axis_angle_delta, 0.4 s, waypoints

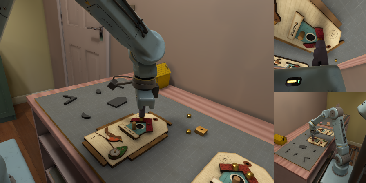R 476 -147 58, 1 -1 -100, 64 77 0, 0. Base. Camera 132 -457 332, 65 64 -40, 72 -69 7

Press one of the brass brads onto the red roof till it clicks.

position: 0.0 -0.1 -1.6; rotation: 0.44 0.90 0.03 0.6
